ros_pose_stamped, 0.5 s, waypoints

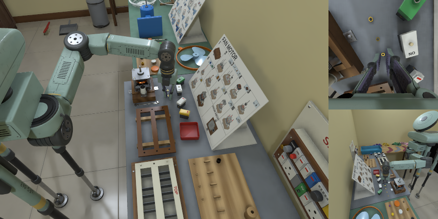R 666 273 18, 0 0 -100, 94 -35 0, 14. Base. Camera 571 -477 770, 6 66 -75, 99 -14 -4
pose: {position: {x: 0.6658, y: 0.2732, z: 0.0180}, orientation: {x: 0.820, y: 0.572, z: -0.002, w: 0.000}}
gripper: {position: 0.0137}
base: {forward: 0.0000, left: 0.0000, turn_left: 0.000}

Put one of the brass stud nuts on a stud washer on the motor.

pose: {position: {x: 0.6660, y: 0.2736, z: 0.0174}, orientation: {x: 0.818, y: 0.576, z: -0.002, w: 0.000}}
gripper: {position: 0.0057}
base: {forward: 0.0001, left: -0.0002, turn_left: 0.000}
